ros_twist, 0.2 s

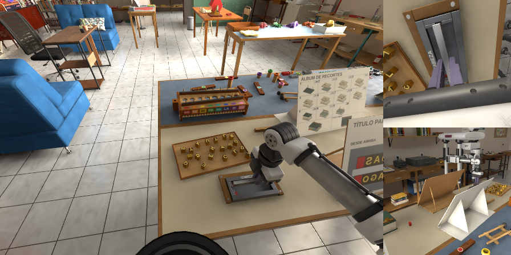R 511 -286 70, 1 0 -100, -100 -1 -1, 11. Base. Head -8 43. Camera 252 -12 601, 72 -10 -69, -14 -99 0

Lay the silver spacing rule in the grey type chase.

twist: {linear: {x: 0.003, y: 0.000, z: -0.021}, angular: {x: 0.00, y: 0.00, z: 0.00}}
gripper: {position: 0.000}
cmd_vel: {linear: {x: 0.000, y: 0.000}, angular: {z: 0.00}}
head: {pan: 0.00, tilt: 0.00}
